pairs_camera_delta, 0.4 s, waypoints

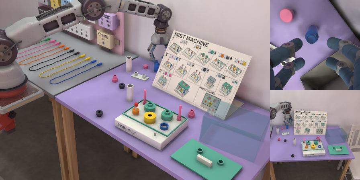R 128 -171 1769, -3 85 52, 99 -3 11, 37, tips 18 -27 147, 18 27 147, -18 26 146, -18 -26 147. Base. Camera 1634, 3 -85 -53

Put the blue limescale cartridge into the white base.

position x=-6 y=+29 z=+15 rotation rx=+0.0 ry=+0.0 rz=+0.0 grip=-8 thumb thumb_x=+0 thumb_y=+6 thumb_z=+0 index index_x=+0 index_y=-5 index_z=+0 middle middle_x=+0 middle_y=-5 middle_z=+0 ring ring_x=+0 ring_y=+5 ring_z=+0
